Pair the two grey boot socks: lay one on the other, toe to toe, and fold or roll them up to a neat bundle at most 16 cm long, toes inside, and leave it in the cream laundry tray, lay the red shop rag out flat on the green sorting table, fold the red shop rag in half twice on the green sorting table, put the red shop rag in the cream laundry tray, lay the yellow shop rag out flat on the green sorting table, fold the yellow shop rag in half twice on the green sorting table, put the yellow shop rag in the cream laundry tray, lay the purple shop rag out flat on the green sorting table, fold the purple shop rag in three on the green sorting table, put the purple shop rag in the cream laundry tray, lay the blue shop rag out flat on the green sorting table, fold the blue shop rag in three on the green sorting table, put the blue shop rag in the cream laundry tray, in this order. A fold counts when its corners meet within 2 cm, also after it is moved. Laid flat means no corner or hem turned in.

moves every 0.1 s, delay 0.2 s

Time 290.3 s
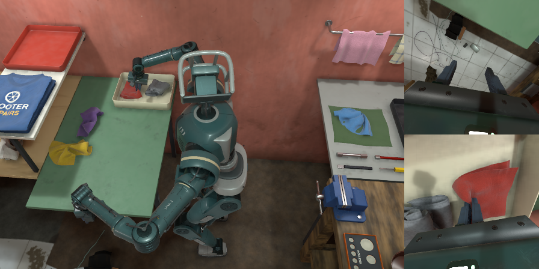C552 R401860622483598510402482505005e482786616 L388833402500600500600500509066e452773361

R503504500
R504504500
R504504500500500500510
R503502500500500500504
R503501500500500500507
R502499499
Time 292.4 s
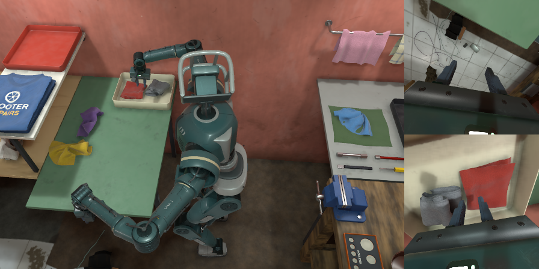C552 R407849621489599511401488506030e487783617 L388833402500600500600500509066e452773361

R497476489502511501500
R495478489501511501500
R496487492501507501500
hold
hold
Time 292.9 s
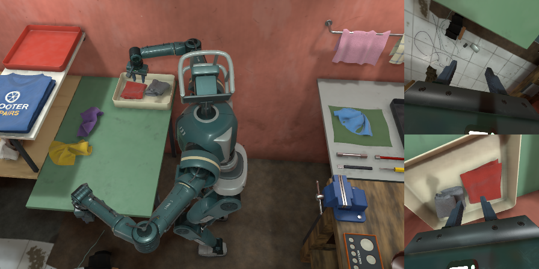C552 R406836616492599514403489520040e485781617 L388833402500600500600500509066e452773361

hold
hold
R496500497500507502500
R492500493501513504500
R491500491502516505500
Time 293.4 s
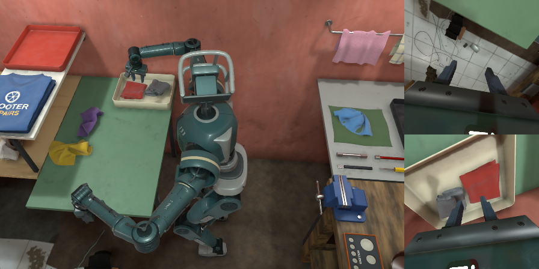C552 R406835615491598515404488524040e484781616 L388833402500600500600500509066e452773361

R491500491502517505500
R490500491501517505500
R490500491501516504500
R491500490502516504500
R491500490502516505500e489497497
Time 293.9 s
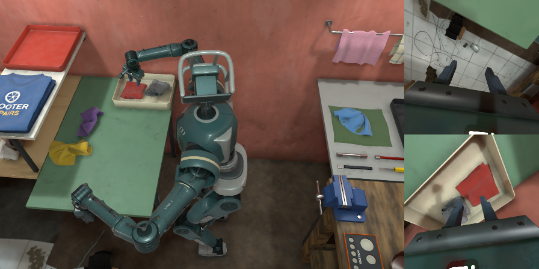C552 R401835610488597521416479551040e480781616 L388833402500600500600500509066e452773361

R491500490501516505500
R490499491501517505500
R491500490502517505500
R491500490502516505500
R491500489502516505500
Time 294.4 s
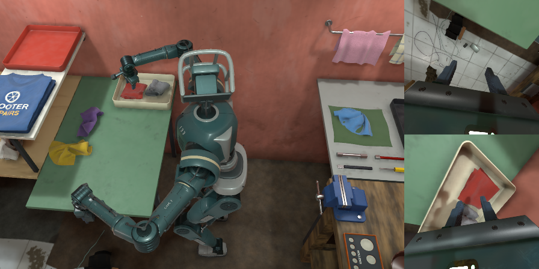C552 R396835605487595527437471573040e474781614 L388833402500600500600500509066e452773361

R490500490502516505500
R490502489503515506500
R491504489504515507500
R491506489504515508500
R491507488504515508500
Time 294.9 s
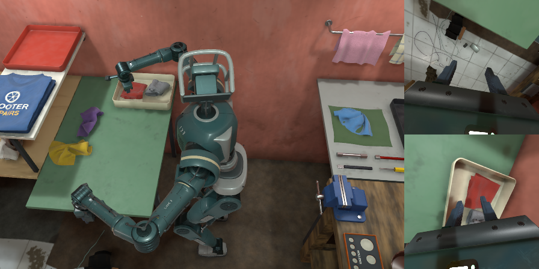C552 R391835599487593535464463585040e467782610 L388833402500600500600500509066e452773361

R491509488505515508500
R491510488505515508500e483502490
R490511488504514507500
R491510488504513507500
R495507492503509505500
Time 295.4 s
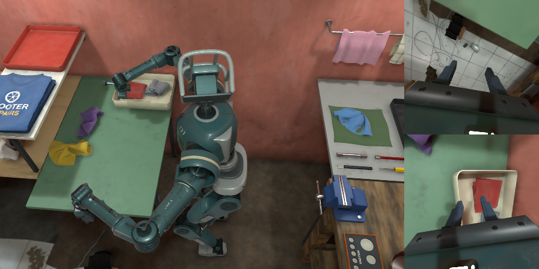C552 R386840593485587547495452588040e459784606 L388833402500600500600500509066e452773361

hold
hold
hold
R498502506493500498491
R496503512487501496481
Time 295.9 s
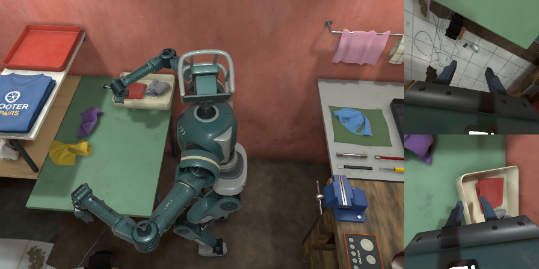C552 R384842590485585551507449586040e454786602 L388833402500600500600500509066e452773361

R496505515484502496500
R496507513484502496483
R496509511485502496500
R497511509485501497497
R497515507486501497500
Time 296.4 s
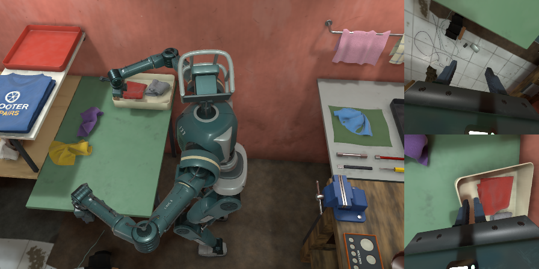C552 R382845596492595530506471595012e457786604 L388833402500600500600500509066e452773361

R497519507487501497500
R497524504488500497500
R498527504489500498500
R499524503493500499500
R500519503496500499503
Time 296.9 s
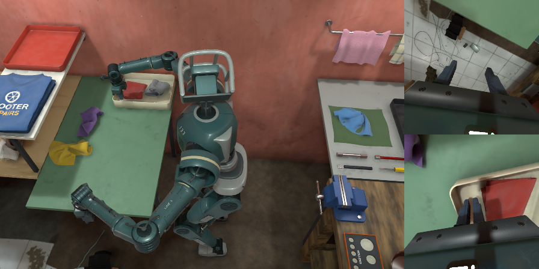C552 R381855599499600506506494600008e456790603 L388833402500600500600500509066e452773361

R500514502498500500503
R500511503500500500495
R500507503
R501503504
R501500506
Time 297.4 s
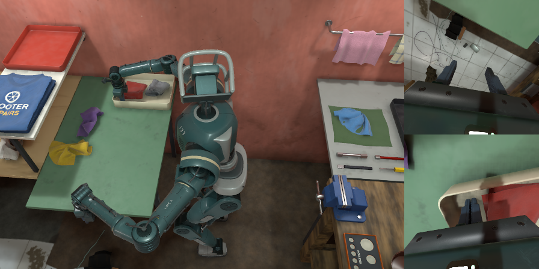C552 R381863601500600500507500600002e454795601 L388833402500600500600500509066e452773361

R501500509
R500500511
R500500512
R501500511e501495501
R501500512e500497500
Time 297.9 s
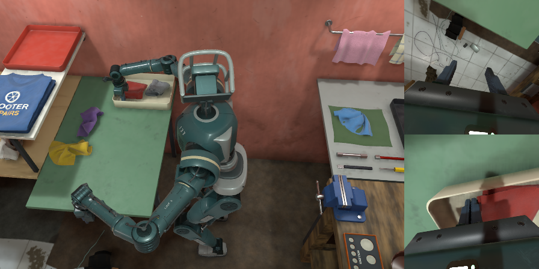C552 R381864605500600500507500600002e454795601 L388833402500600500600500509066e452773361

R501499512e500499500
R501500511
R500500509
R500500507
R500500504
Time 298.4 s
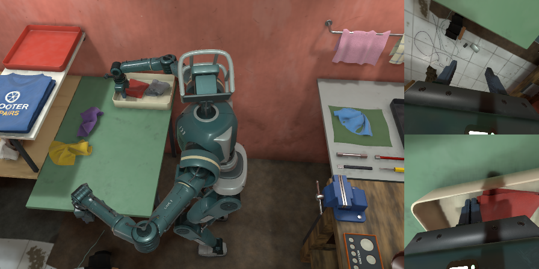C552 R381864612500600500507500600002e454794601 L388833402500600500600500509066e452773361

hold
hold
R500500498
R500499491
R500497484500500500505
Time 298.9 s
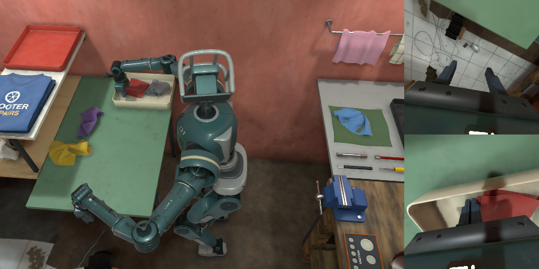C552 R381864613500600500507500600002e454794601 L388833402500600500600500509066e452773361

R501495481502500501500
R501493481504500502510
R502486483509500503500
R503478484513500504508
R505473487515499505500
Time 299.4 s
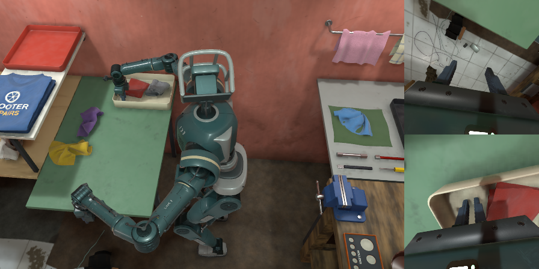C552 R382861604498600505507495600013e456794603 L388833402500600500600500509066e452773361

R505475489515499505507
R504479491513499505500e504489504
R503482491510498505506
R504485493509498505500
R504487494509498505506
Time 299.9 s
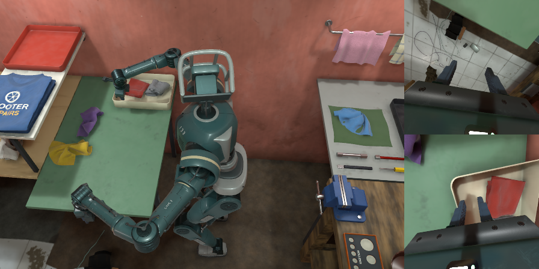C552 R384849598488595530507471595032e460788606 L388833402500600500600500509066e452773361

R503489495509498505500
R502491496509498504500
R502495498
hold
R500500501500500500500
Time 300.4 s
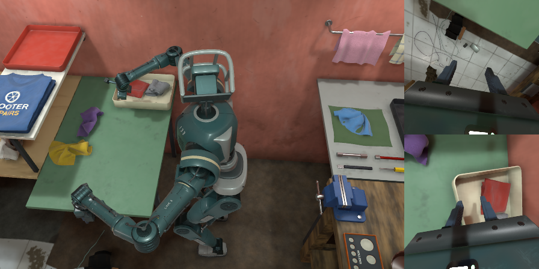C552 R386842595479587544506456590040e462786607 L388833402500600500600500509066e452773361

hold
R501500502499500500500
R504502510494503499500
R507505519489506497497
R509507523486508496500
R508508522485508496500
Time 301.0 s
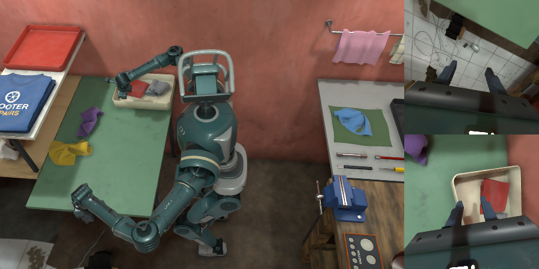C552 R386842597480589542508459591040e463786608 L388833402500600500600500509066e452773361

R508508520485508496500
R507509517485508496500
R505510515485508496500
R504511512486508496497
R503512508487508496500
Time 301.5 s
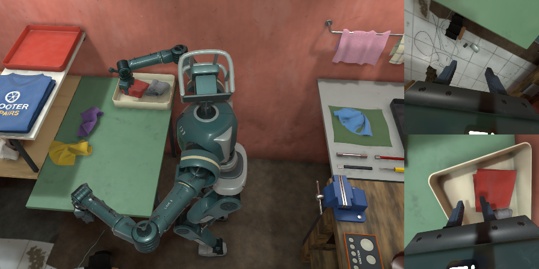C552 R390847608491598518519484597037e468787611 L388833402500600500600500509066e452773361

R501513505489507497500
R500516503493504498500
R500519502
R500520501
R500520501e496504498
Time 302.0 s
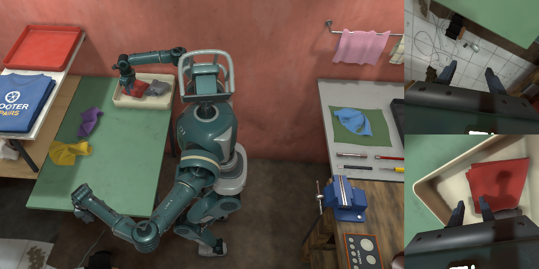C552 R392854612499600498531503595034e466790610 L388833402500600500600500509066e452773361

R500516501
R500510501500500500495
R501505502
R501502502500500500490
R501501503
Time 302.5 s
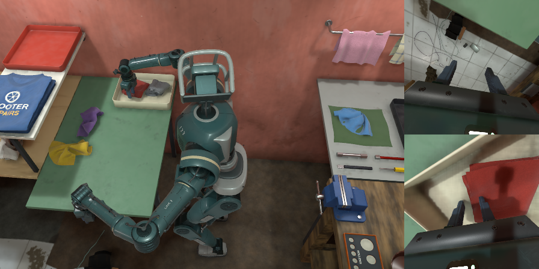C552 R392862613499600498531503595033e465792609 L388833402500600500600500509066e452773361

R501501503499500500496
R501501503
R501501503499500501495
R501501503
R501500503499500500496
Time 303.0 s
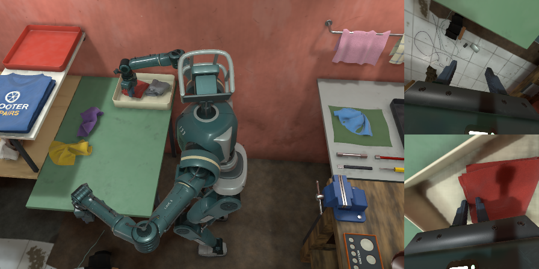C552 R392863614499600497531504595019e465792609 L388833402500600500600500509066e452773361

R501501503498500500500
R501501502498500501497
R501501502498500501500
R500501502
R500501502499500500500
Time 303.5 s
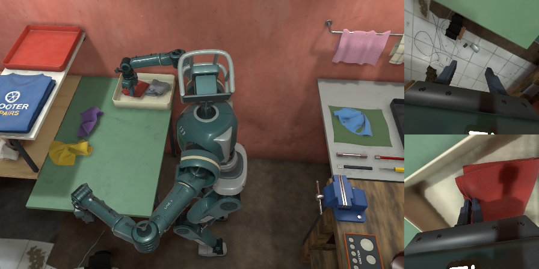C552 R393863616497600495531506595005e467792609 L388833402500600500600500509066e452773361

hold
hold
R500501500500500500495
hold
hold
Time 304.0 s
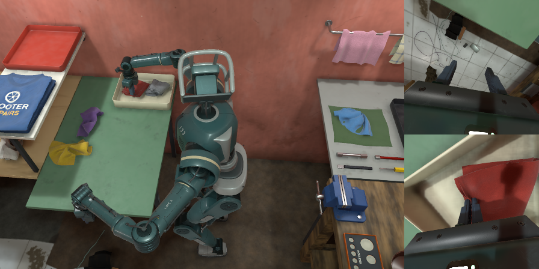C552 R393863616497600493531508595005e467792609 L388833402500600500600500509066e452773361

hold
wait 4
R501492503501499499500
R502484507503499499500
R501479508504499499500
R501479507503499499500
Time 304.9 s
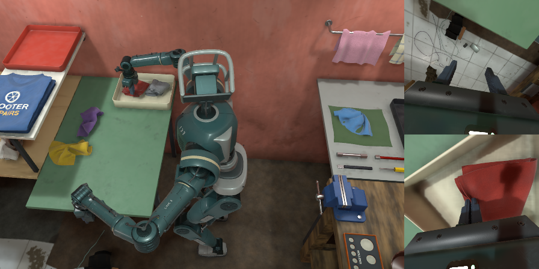C552 R393861617498600494530506595003e467792609 L388833402500600500600500509066e452773361

R501478507503499499500
R501477508503499499500
R501475509502498499500
R501474509501497499500
R501474509501496500500
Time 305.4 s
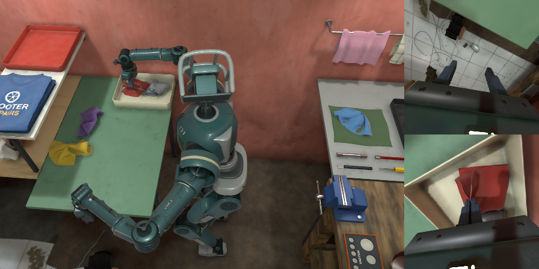C552 R394849621499600500528501596003e468788610 L388833402500600500600500509066e452773361

R501473509500496500500
R501472507500496500500
R500472504500496500500e499488500
R500473501501496500500
R500472499501496500500
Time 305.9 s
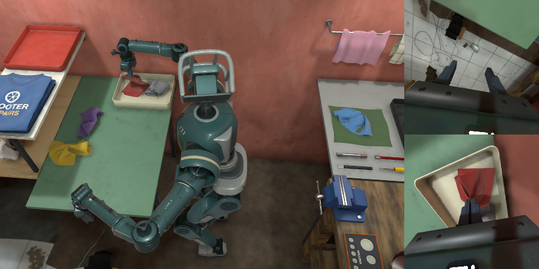C552 R394834625499600500522500598003e468784611 L388833402500600500600500509066e452773361

R500473496500496500500
R499472494500496500500
R499473492500496500500
R499473491500496499500
R499474491501497499500
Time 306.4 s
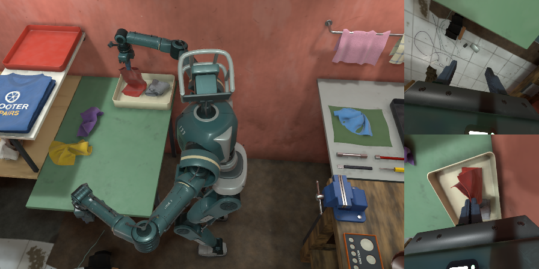C552 R394820624499600500515500599003e467779610 L388833402500600500600500509066e452772361

R499475490502498500500
R500475489503498500500
R500475487503497500500
R499476485502497499500e497488496
R499478485502498499500
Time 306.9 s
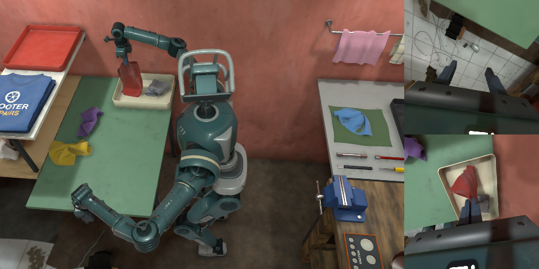C552 R394806618500600503510497599003e465774609 L388833402500600500600500509066e452772361

R499486491
hold
R500500500
hold
hold
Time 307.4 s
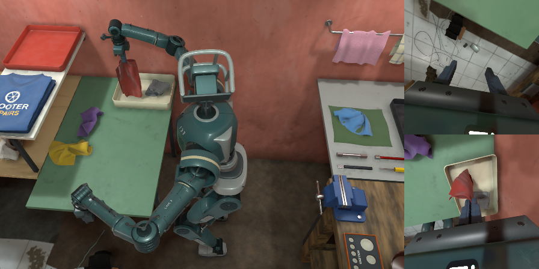C552 R393799613500600505507495600003e463770608 L388833402500600500600500509066e452773361

hold
hold
hold
hold
hold
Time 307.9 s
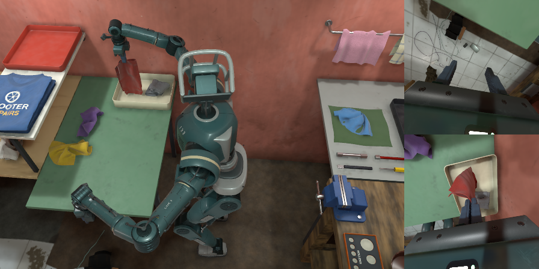C552 R393799613500600505507495600003e463770608 L388833402500600500600500509066e452773361

hold
hold
hold
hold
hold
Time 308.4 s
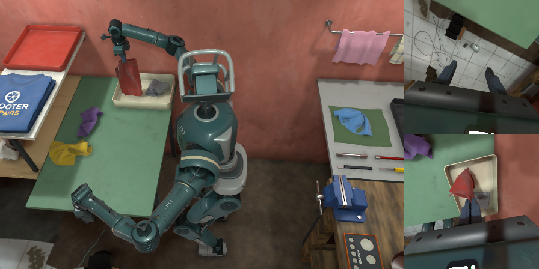C552 R393799613500600505507495600003e463770608 L388833402500600500600500509066e452773361

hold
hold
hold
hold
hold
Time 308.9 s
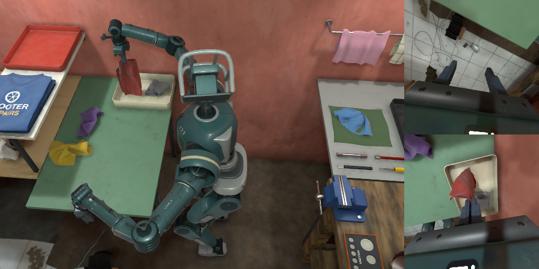C552 R393799613500600505507495600003e463770608 L388833402500600500600500509066e452773361

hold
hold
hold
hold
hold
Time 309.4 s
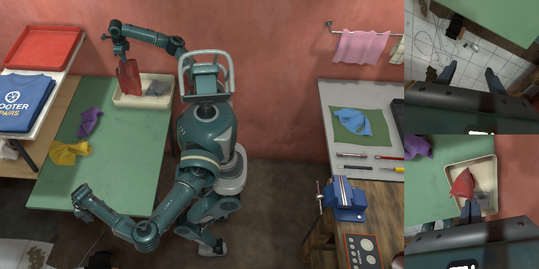C552 R393799613500600505507495600003e463770608 L388833402500600500600500509066e452773361

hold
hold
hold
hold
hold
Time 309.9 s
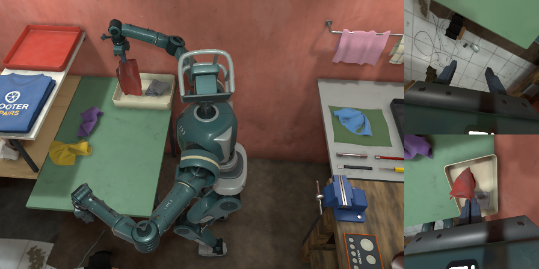C552 R393799613500600505507495600003e463770608 L388833402500600500600500509066e452773361

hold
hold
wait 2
R500500498
R499500488501499500500
R499500477503499500500
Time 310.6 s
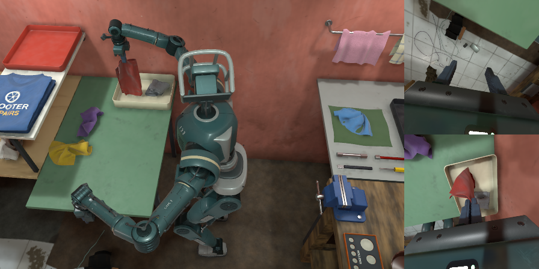C552 R393799613500600505507495600003e463770608 L388833402500600500600500509066e452773361

R499501471503500500500
R500501470503500500500e498493498
R500502471503500500500e499492498
R500501472503500500500e497494497
R499503473502500499500e496494496
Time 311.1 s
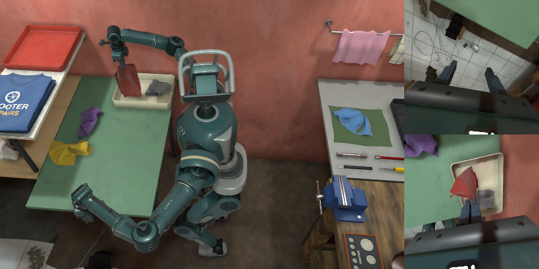C552 R393799602500600510507490599003e462770607 L388833402500600500600500509066e452773361

R499503473502500499500e494494495
R499503474503500500500e495492495
R500506474503500500500e494490494
R500508474503500500500
R500511474503500500500
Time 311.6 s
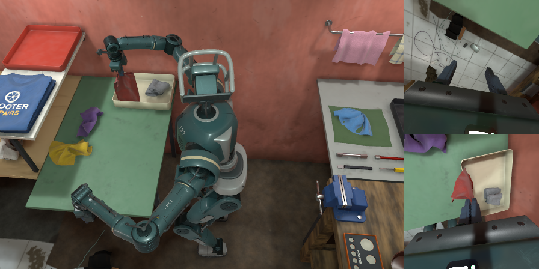C552 R393800587500599515507485599003e460766605 L388833402500600500600500509066e452773361

R500515475504500499500
R499517476504500499500
R499518476503500500500
R500518477503500500500
R500518478503500500500
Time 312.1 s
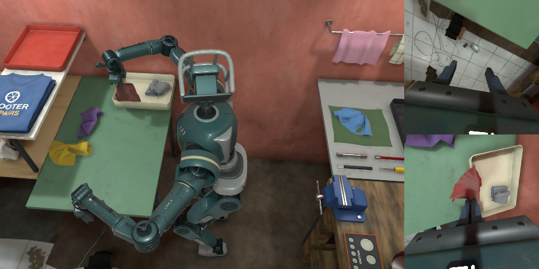C552 R393807573501598521507479597003e455765601 L388833402500600500600500509066e452773361

R500518478503500500500
R500519478503500500500
R500519479
R500520481502500500500e489503490
R500521482502500499500
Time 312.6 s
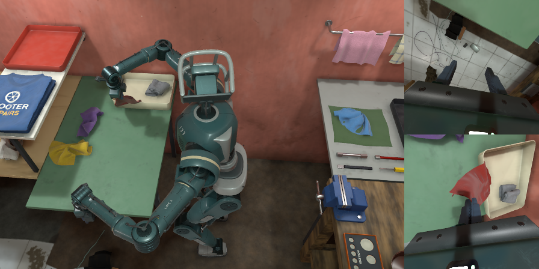C552 R393817561501596527507473596003e448768596 L388833402500600500600500509066e452773361

R500522482502499500500
R500523482502500500500
R500523482502500500500
R500522481502500500500
R500521481502500500500
